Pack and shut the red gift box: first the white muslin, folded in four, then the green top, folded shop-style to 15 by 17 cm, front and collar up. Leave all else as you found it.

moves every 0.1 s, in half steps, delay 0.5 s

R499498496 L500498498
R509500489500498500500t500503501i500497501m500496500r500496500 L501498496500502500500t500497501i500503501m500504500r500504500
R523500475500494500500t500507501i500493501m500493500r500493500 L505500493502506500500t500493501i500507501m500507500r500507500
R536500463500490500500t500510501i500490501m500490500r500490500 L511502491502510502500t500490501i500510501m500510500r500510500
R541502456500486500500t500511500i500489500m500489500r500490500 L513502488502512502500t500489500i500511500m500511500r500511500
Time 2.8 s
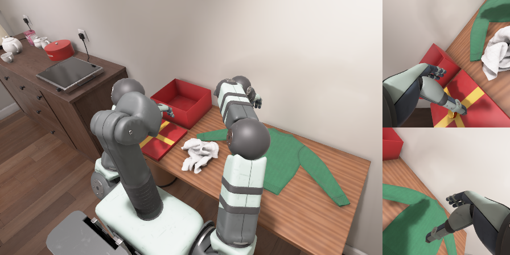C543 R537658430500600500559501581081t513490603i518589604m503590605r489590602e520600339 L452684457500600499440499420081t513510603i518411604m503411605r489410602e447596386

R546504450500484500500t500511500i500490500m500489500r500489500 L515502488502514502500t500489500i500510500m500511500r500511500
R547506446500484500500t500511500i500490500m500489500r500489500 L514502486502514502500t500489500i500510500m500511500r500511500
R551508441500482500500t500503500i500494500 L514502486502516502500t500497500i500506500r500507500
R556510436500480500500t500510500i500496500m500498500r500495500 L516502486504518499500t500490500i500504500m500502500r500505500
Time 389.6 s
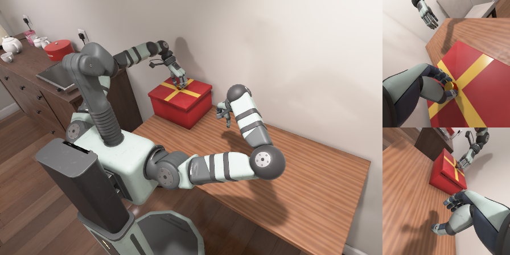C543 R516671436499600500461500592052t513507604i518572605m503572605r489572602e536634349 L466676516494600499421496561020t513478604i518446605m503445605r489451602e398623482

L498504498
L498502498500500500500
L496504499
L496506501
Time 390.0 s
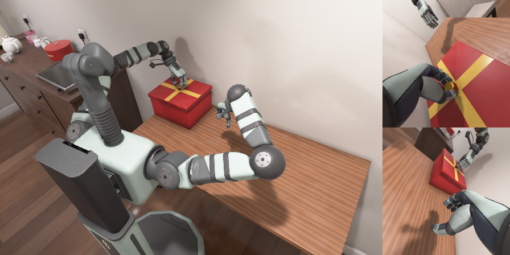C543 R516671436499600500461500592052t513507604i518572605m503572605r489572602e536634349 L466677516493600499420495560020t513478604i518446605m503445605r489451602e399623482

L496506499
L498506498
L498506498
L498506498
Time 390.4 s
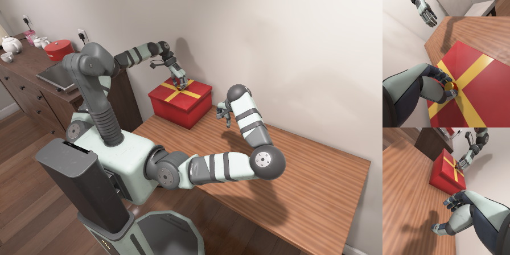C543 R516671436499600500461500592052t513507604i518572605m503572605r489572602e535634349 L466677516493600500420494560020t513478604i518446605m503445605r489451602e399623482

L496506499
L496508499
L496508499
L498506498
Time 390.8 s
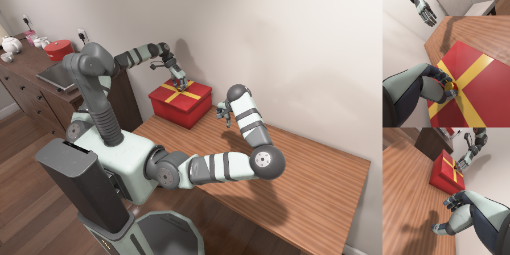C543 R516671436499600500461500592052t513507604i518572605m503572605r489572602e535634349 L466679516493600500420494560020t513478604i518446605m503445605r489451602e399624482

L498506498
L498506498
L498498498
Lt500479493
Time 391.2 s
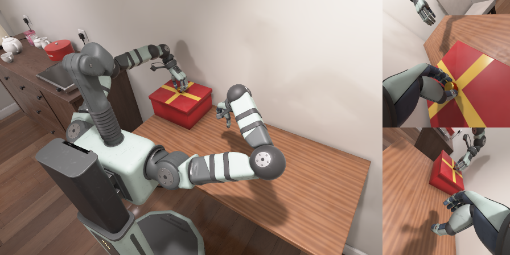C543 R516671436499600500461500592052t513507604i518572605m503572605r489572602e536634349 L466681516493600500420494560020t513478604i518446605m503445605r489451602e398625483

hold
L496498499
hold
hold
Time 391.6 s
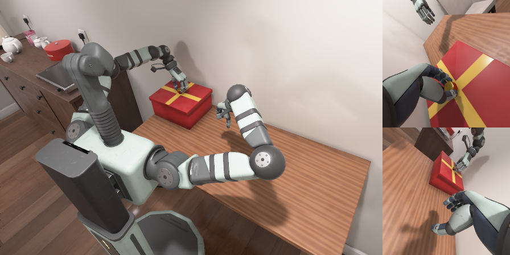C543 R516671436499600500461500592052t513507604i518572605m503572605r489572602e536634349 L466682516493600500420495560019t513478604i518447605m503445605r489451602e398625483

Lt501482494i499511496m501507497
Lt500492498i499505499m500503499
L496500499t500501500i500499500m499500500
Lm500499500r500499500
Li500499500r500498500
Lt500501500m501499500
Lt500502500i500498500m500498500r500497500
Lt500506500i500493500m500494500r500493500
Lt500508500i500489500m500490500r500486500
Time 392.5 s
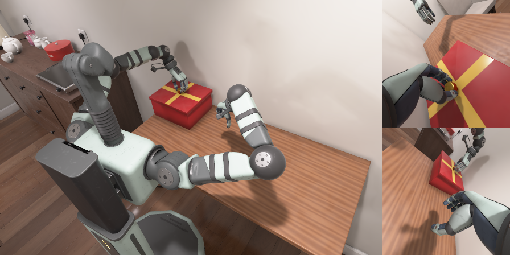C543 R516671436499600500461500592052t513507604i518572605m503572605r489572602e535634349 L466682516493600500420494560022t513479604i518445606m503444605r489451602e398625483

Lt500510500i500488500m500489500
Lt500510500i500489500m500489500r500486500
Lt500509500i499491500m500492500r500488500
Lr500490500
Lt500503500
Lr500498500
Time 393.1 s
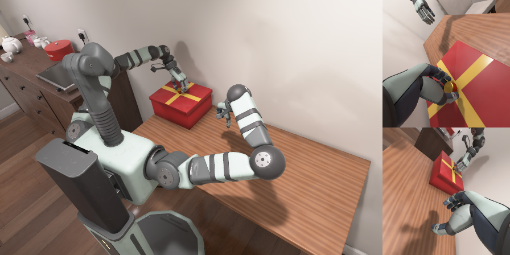C543 R516671436499600500461500592052t513507604i518572605m503572605r489572602e536634349 L466682516493600500420494560034t513484605i518438606m503437605r489443602e398625483

hold
hold
hold
hold
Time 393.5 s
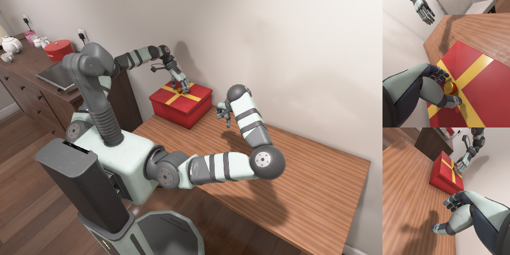C543 R516671436499600500461500592052t513507604i518572605m503572605r489572602e536634349 L466682516493600500420494560056t512495605i518426606m503426605r489427602e398625483

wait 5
L498480498t500503500i500497500m500496500r500496500
L498462498t500507500i500493500m500493500r500493500
L496450499t500510500i500490500m500490500r500491500
L496446499t500511499i500492499m500489500r500492500
L491450495500498498500t500508499i500492499m500491500r500491500
L484452488499496496500
L464454474501494494500
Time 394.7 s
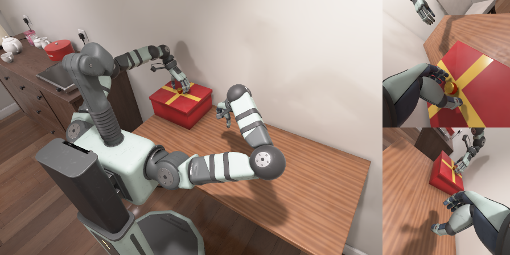C543 R516671436499600500461500592052t513507604i518572605m503572605r489572602e536634349 L466681516493600500420494560059t512496605i517425606m503425605r489425602e399624483

L446456458501494492500
L433462446501492492500
L426472445501492494500
L429484449499494496500
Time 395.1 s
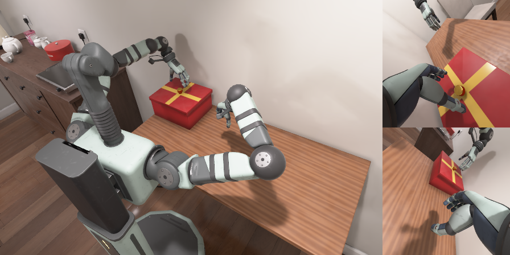C543 R516671436499600500461500592052t513507604i518572605m503572605r489572602e535634349 L466670516493600500420495560081t512508604i517415606m503413605r489414603e399621480

L433494452500494498500
L436498456498492500500e423498482
L436496458498494500500e427504481
L437496462500494500500e433506478
